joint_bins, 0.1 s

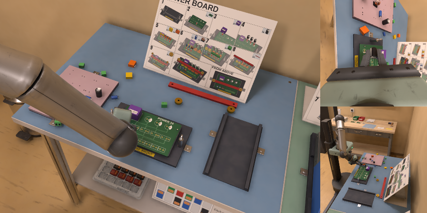R joints 54 35 -6 108 62 61 -29, 438 -326 66, 61 41 -68, 70 12 71, 21. Torso joints 503. Base. Camera -4 -616 760, 61 22 -76, 40 -91 6

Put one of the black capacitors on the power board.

128 130 130 119 122 125 107 0 128 128 128 128
